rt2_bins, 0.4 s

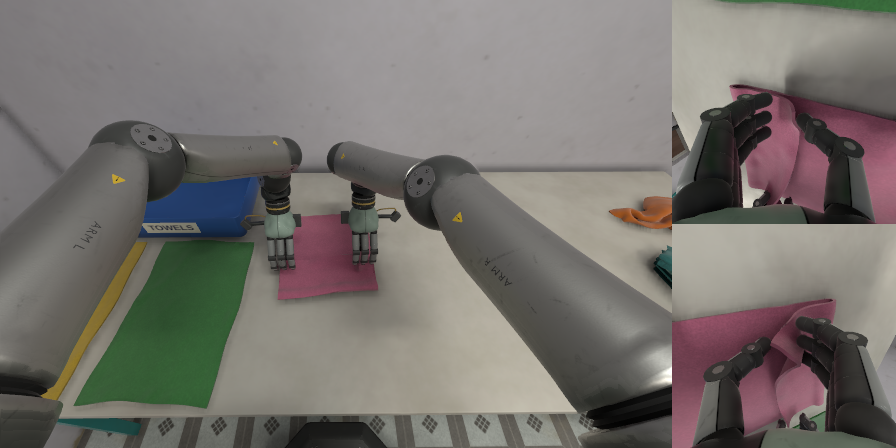R 578 -72 42, -38 -2 -92, -92 -6 38, 28, tips 0 -24 145, 23 22 147, 0 22 147, -23 22 147. L 561 139 42, -38 -3 -93, 92 7 -38, 28, tips 0 24 145, 23 -22 147, 0 -22 147, -23 -22 147. Base. Head 0 48. Camera 136 1 664, 67 0 -75, 0 -100 0

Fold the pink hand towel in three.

0 129 128 127 129 124 128 197 128 127 128 128 128 128 128 129 128 128 129 128 129 128 128 128 124 128 196 128 129 128 128 127 128 128 127 128 128 127 128 128 128 128 128 128
